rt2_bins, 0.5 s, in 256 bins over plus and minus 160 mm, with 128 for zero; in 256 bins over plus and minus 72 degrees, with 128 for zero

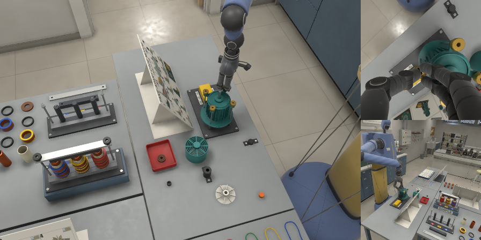R 581 -391 202, -1 0 -100, 68 74 0, 0, tips 0 -11 174, 15 6 177, -15 11 178. Base. Camera 1033 484 1357, -15 -54 -83, -96 27 0

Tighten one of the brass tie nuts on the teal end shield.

0 129 128 128 128 128 35 255 128 128 128 128 128 128 128 128 128 128 128 128
